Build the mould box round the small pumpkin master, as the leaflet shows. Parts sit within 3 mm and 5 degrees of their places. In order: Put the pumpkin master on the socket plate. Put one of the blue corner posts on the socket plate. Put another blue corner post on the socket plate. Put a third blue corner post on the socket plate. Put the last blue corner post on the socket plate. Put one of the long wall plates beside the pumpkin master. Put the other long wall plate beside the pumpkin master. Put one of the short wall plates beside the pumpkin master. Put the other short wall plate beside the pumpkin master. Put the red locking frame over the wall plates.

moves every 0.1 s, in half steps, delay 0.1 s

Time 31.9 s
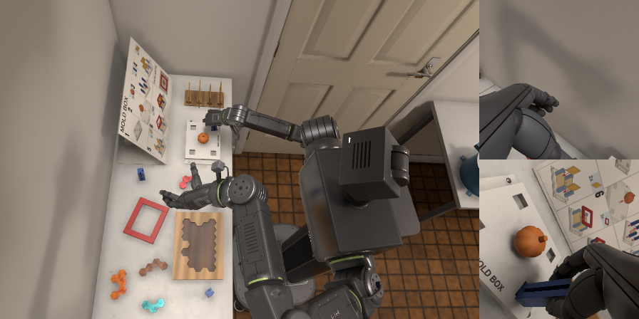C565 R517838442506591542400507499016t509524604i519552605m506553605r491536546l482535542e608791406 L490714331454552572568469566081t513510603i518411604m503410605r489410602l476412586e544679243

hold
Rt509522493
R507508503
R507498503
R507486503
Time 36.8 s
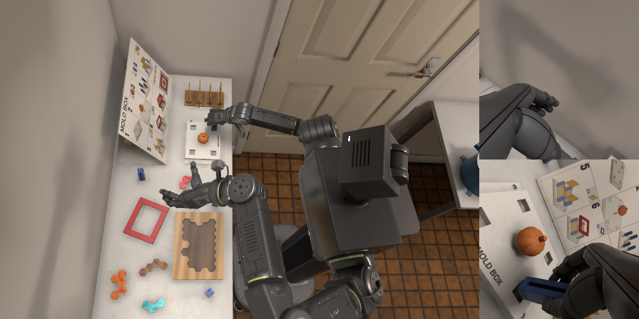C565 R517836443497591542401502488016t514523604i520552605m505551605r491536546l482535542e613787409 L490714331454552572568469566081t513510603i518411604m503410605r489410602l476412586e544679243

hold
R501500496508502500500
R501502494518506498500
R500504492524506499500
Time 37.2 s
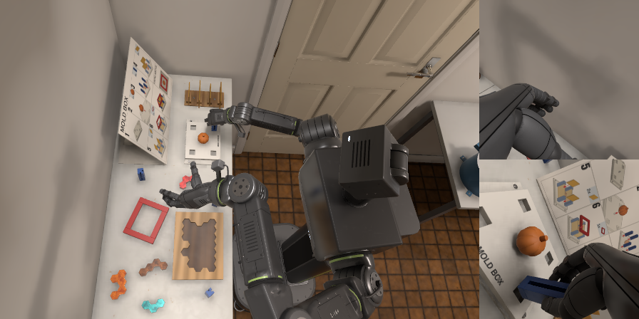C565 R518837443497590543401502488016t514523604i520552605m505551605r491536546l482535542e613788409 L490714331454552572568469566081t513510603i518411604m503410605r489410602l476412586e544679243

R500504492528508498500
R500504492528508498500t502523492i498487496
R502504491528508496500
Re492514469
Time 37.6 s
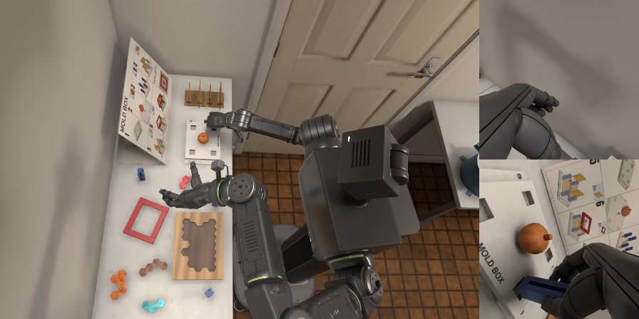C565 R517837442500584555400504492016t514523604i520552605m505551605r491536546l482535542e612792402 L490714331454552572568469566081t513510603i518411604m503410605r489410602l476412586e544679243

hold
R502500498
hold
R502500498502500500500
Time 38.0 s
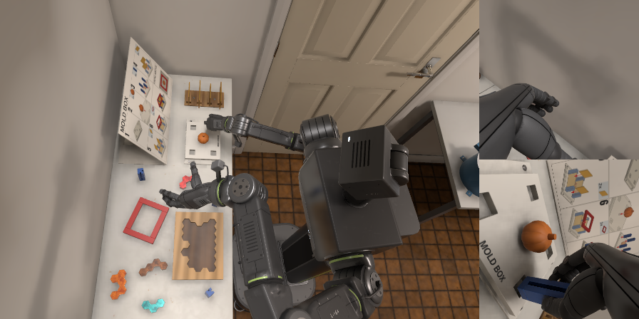C565 R518838442502579561400506495016t514523604i520552606m505551605r491536546l482535542e611793398 L490714331454552572568469566081t513510603i518411604m503410605r489410602l476412586e544679243

hold
hold
hold
R502500500498498502500
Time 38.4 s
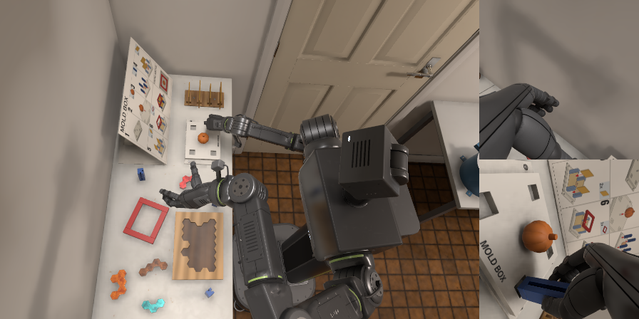C565 R517838442502578562400507495016t514523604i520552606m505551605r491536546l482535542e611793398 L490714331454552572568469566081t513510603i518411604m503410605r489410602l476412586e544679243

R502502502496498503500
R504504501496498503500
R504506499
R504510499
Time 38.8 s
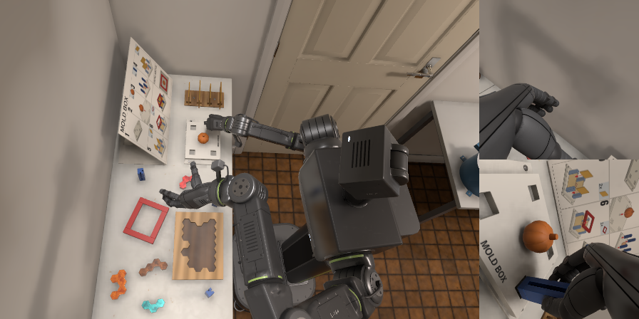C565 R517839442501579561400505494016t514523604i520552606m505551605r491536546l482535542e611793398 L490714331454552572568469566081t513510603i518411604m503410605r489410602l476412586e544679243

R502514500
R502516498
R502518498
hold
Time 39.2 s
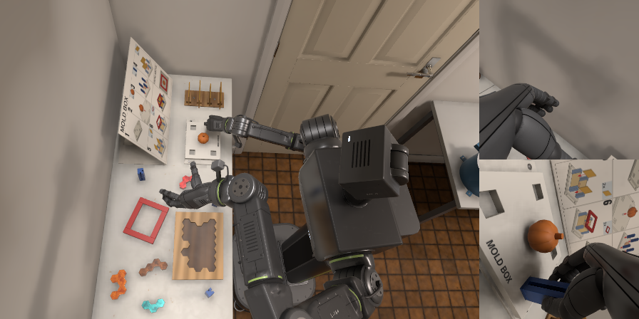C565 R518841442501580561400505494016t514523604i520552606m505551605r491536546l482535542e611793398 L490714331454552572568469566081t513510603i518411604m503410605r489410602l476412586e544679243

hold
R502502500t501523492
hold
hold
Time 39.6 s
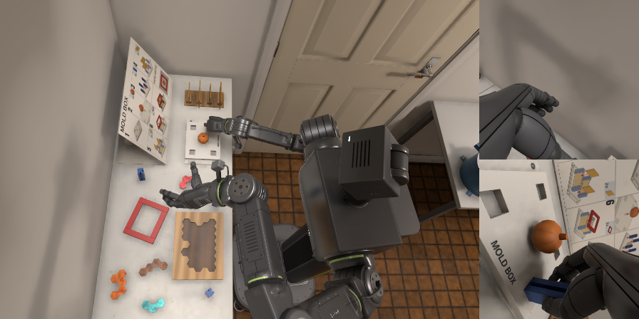C565 R518842442501579561400505494016t513523604i520552606m505552605r491536546l482535542e611793398 L490714331454552572568469566081t513510603i518411604m503410605r489410602l476412586e544679243

hold
R502500500t501512497i499494498m499495498
R502498500t501500500i500500501m500499500
Rt500499500i500501500m500501500
R502494500t500499500i500502500m500502500
R503476495t500499499i500502499m500502499
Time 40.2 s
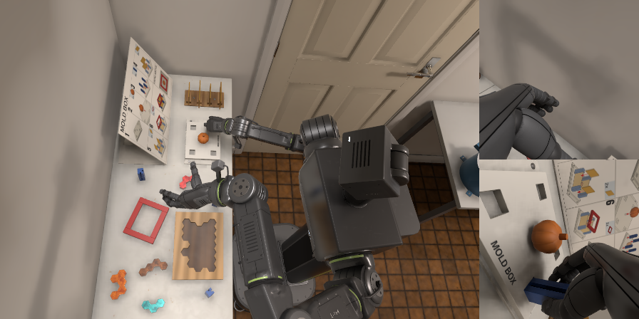C565 R518842442501580561400505494020t513521605i520553606m505552606r491536546l482535542e611793398 L490714331454552572568469566081t513510603i518411604m503410605r489410602l476412586e544679243

R503454487500498500500t500498500i500503500m500503500
R503438465500490500500t500493500i500509500m500509500r500498502l500499503
R504434438498480498500t500489500i500513500m500514500r500498505
R504440409497468496500t500492500r500499504l501498505
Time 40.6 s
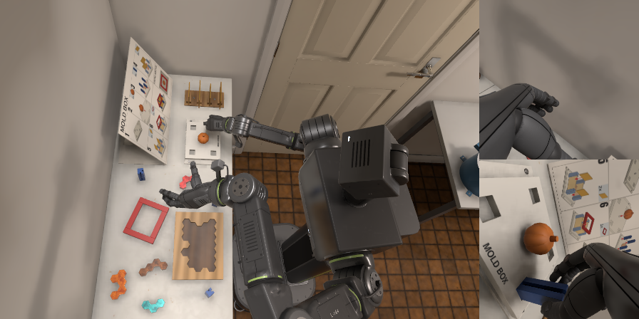C565 R518837440500580561400505493027t513518605i520558606m505557605r491535547l482535543e612793398 L490714331454552572568469566081t513510603i518411604m503410605r489410602l476412586e544679243

R506450389497460496500r500500506l500499503
R505460374497454496500l500500502
R506468368495450495500l500500501
R507472366495448495500r500500502l500500501
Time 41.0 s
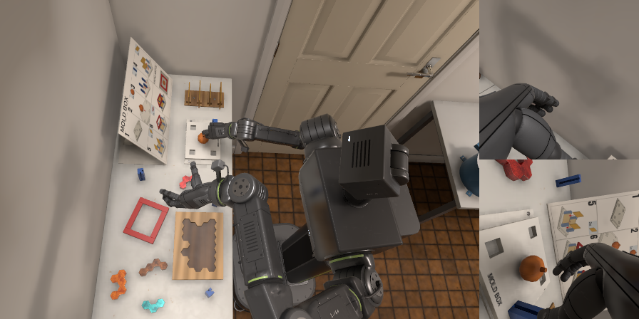C565 R518829425490580559404507475046t513510604i520568606m505568605r492534554l481534548e618789401 L490714331454552572568469566081t513510603i518411604m503410605r489410602l476412586e544679243

R507474366495448495500
R505476364495448495500l501500501
R505476366495448495500
R505476366495448495500
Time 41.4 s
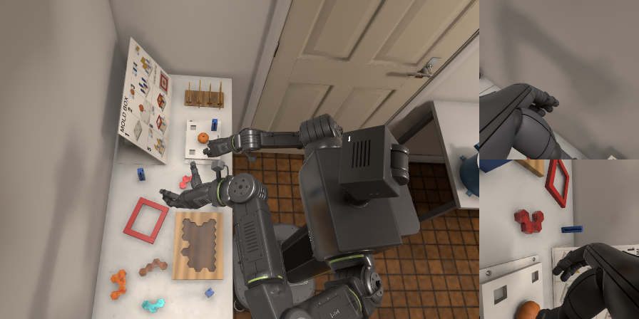C565 R518825405477582553414509450046t513510604i520568606m505568605r492534556l482533549e620787404 L490714331454552572568469566081t513510603i518411604m503410605r489410602l476412586e544679243

R505476364495448495500l500500501
R505478364495448495500
R505480364495448495500l500499501e453516512
R505482366495448495500e446520505
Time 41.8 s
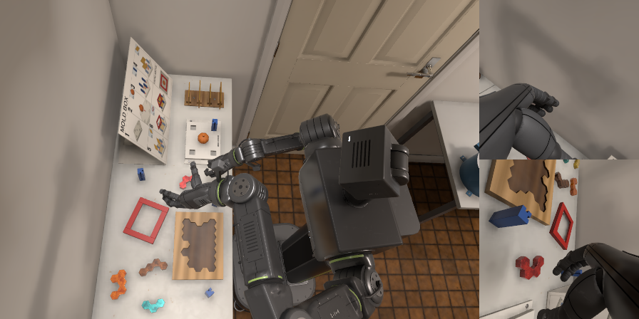C565 R518821384466583544431510428046t513510604i520568606m505568605r492534556l482533550e617787408 L490714331454552572568469566081t513510603i518411604m503410605r489410602l476412586e544679243

R505486366495448495500e438524498
R503488367495448495500e431526492
R503492365495448495500e425530485
R503494365495446495500e420530476
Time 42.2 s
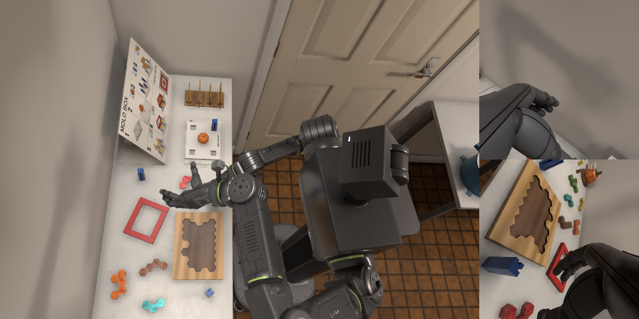C565 R518819363459585532453510412046t513510604i520568606m505568605r492534556l482533550e608790407 L490714331454552572568469566081t513510603i518411604m503410605r489410602l476412586e544679243

R503498365495446495500
R503500365495446495500
R503504365495448495500
R501506365495448495500
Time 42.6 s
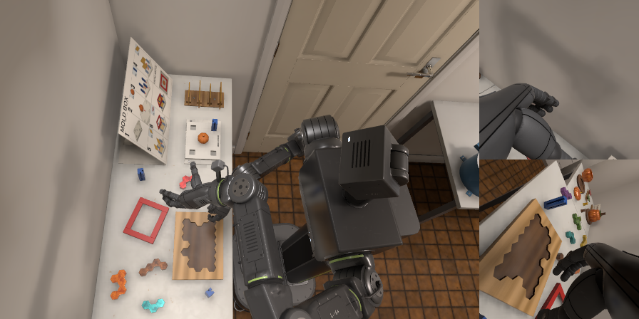C565 R518819342454587518479509403046t513510604i520568606m505569605r492534556l482533550e596795403 L490714331454552572568469566081t513510603i518411604m503410605r489410602l476412586e544679243

R501508365495448495500e416520438
R501510365495448495500e417516431
R501510365495448495500e416512427
R501508365495448495500e403502434
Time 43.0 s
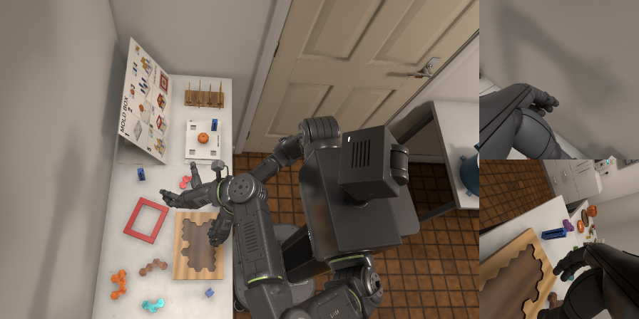C565 R518820321454589504506507400046t513510604i520568606m505569605r492534556l482533550e583798394 L490714331454552572568469566081t513510603i518411604m503410605r489410602l476412586e544679243

R501508365495446495500e390492441
R501510365495448495500e373478448
R501512367495448495500e363464450
R499514376495452495500e367454448
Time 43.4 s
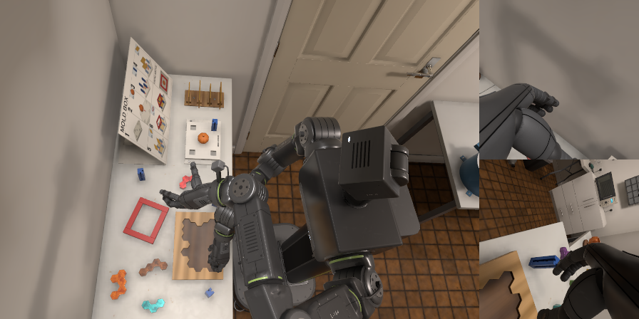C565 R519822299457590489533505406046t513510605i520568606m505569605r492534556l482533550e568798384 L490714331454552572568469566081t513510603i518411604m503410605r489410602l476412586e544679243

R498516390495456495500e390454441
R499524413497464495500e425464442
R499526435497474496500
R500522461498484498500
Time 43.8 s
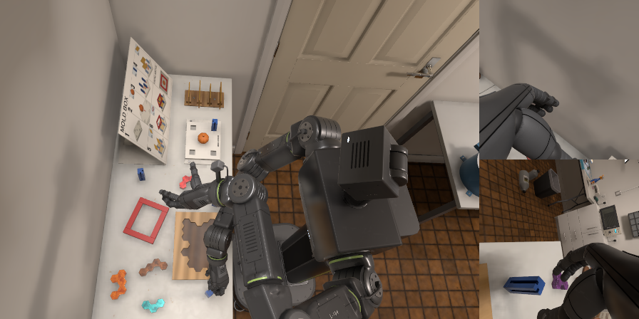C565 R519825281464590478555502417046t513510605i520568606m505569605r492534556l482533550e550792375 L490714331454552572568469566081t513510603i518411604m503410605r489410602l476412586e544679243

R500512480
hold
hold
hold
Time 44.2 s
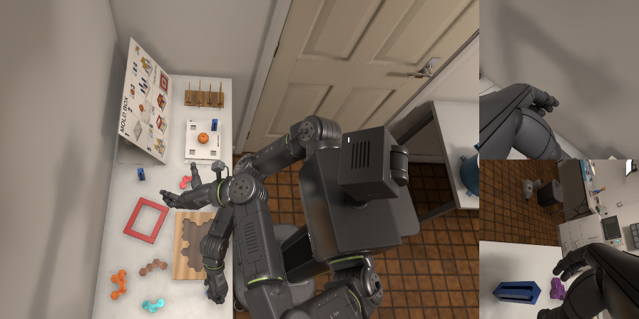C565 R519828276466591475561501421046t513510605i520568606m505569605r492534556l482533550e548790371 L490714331454552572568469566081t513510603i518411604m503410605r489410602l476412586e544679243

hold
R500518502500496500500t500503500i500497500m500498500
R500536502498490498500t500505500i500495500m500495500
R500550502498488498500t500505500i500495500
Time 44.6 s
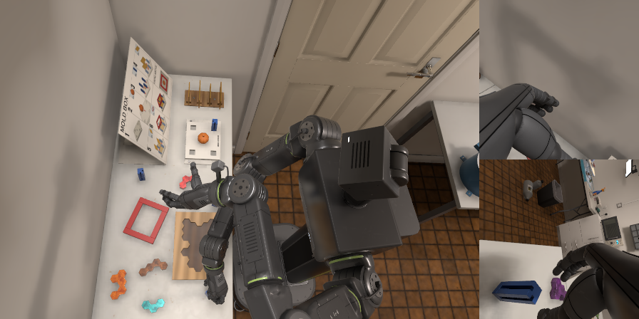C565 R519829276466591474561501421043t513511605i520567606m505568605r492534556l482533550e548790371 L490714331454552572568469566081t513510603i518411604m503410605r489410602l476412586e544679243

R500550502t500505500i500494500m500495500
R500544502500494500500t500504500i500494500m500495500
R500534502t500504500i500493500m500495500
R502522502t500504500i500493500m500495500
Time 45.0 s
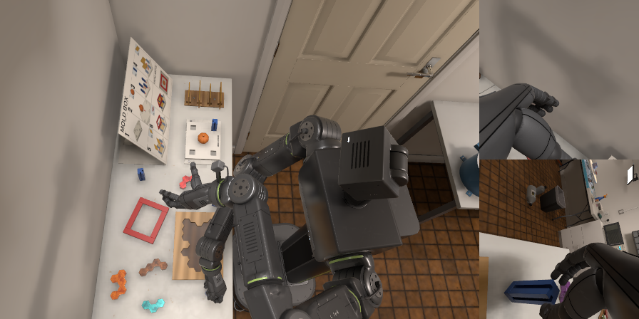C565 R518836276468591472565499424031t513517605i520559606m505561605r492534556l482533550e548790370 L490714331454552572568469566081t513510603i518411604m503410605r489410602l476412586e544679243

Rt500504500i500493500m500495500
R502504502t500504500i500493499m500495500
Rt500505500i500493499m500495500
Rt499500500i499498500m500495500
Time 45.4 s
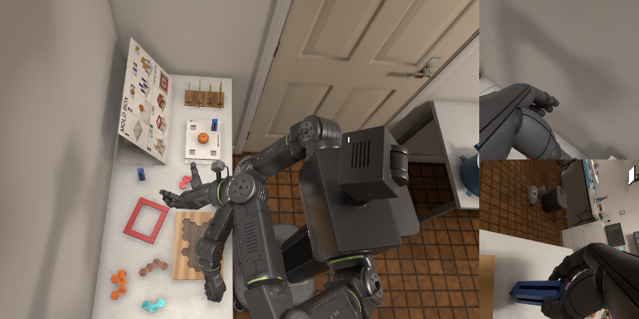C565 R518839276468591472566500425020t513520605i521552606m505555605r492534556l482533550e549791369 L490714331454552572568469566081t513510603i518411604m503410605r489410602l476412586e544679243

Rm500495500
R502494500t501504499i499497499m500500499
R502486500t502514497i499494498m500498498r500500499l500500499
R502476500t502522494i499490497m500494497r500500497l501500498
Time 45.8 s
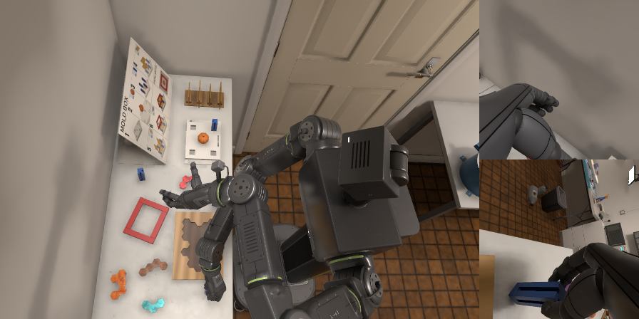C565 R518838276468591472566500425019t512520605i520551606m505552605r492534556l482533550e548791369 L490714331454552572568469566081t513510603i518411604m503410605r489410602l476412586e544679243

R501468504t502525492i498487495m499490496
R500460518500506500500t502523492l501500498
R498454539500512500500r500500498l501500498
R494454569500524500500t503523492i497487495r500500498
